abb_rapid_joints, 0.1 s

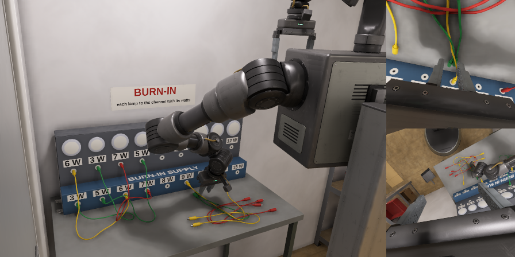R joints 153 -2 -98 103 -56 58 -150, 313 48 634, 0 0 -100, 0 100 0, 110. L joints 47 39 -87 103 -50 -62 144, 480 262 56, 46 12 -88, -25 97 0, 28. Torso joints 924. Base. Camera -603 600 712, 92 -23 -32, -23 -97 5
T_ROB_R: MoveAbsJ [153.5,-2.2,-97.6,103.1,-56.1,58.2,-150.2], vmax, fine, tool0;
T_ROB_R: g_MoveTo 110.0;
T_ROB_L: MoveAbsJ [46.9,39.5,-86.5,102.6,-50.1,-62.2,143.6], vmax, fine, tool0;
T_ROB_L: g_MoveTo 27.6;
Set_torso [924.5];
Set_base [0.0,0.0,0.0];

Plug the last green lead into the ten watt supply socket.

T_ROB_R: MoveAbsJ [153.5,-2.2,-97.8,103.0,-56.1,58.2,-150.4], vmax, fine, tool0;
T_ROB_L: MoveAbsJ [48.4,35.3,-81.9,101.1,-72.3,-54.4,165.1], vmax, fine, tool0;
Set_base [0.2,0.0,0.0];
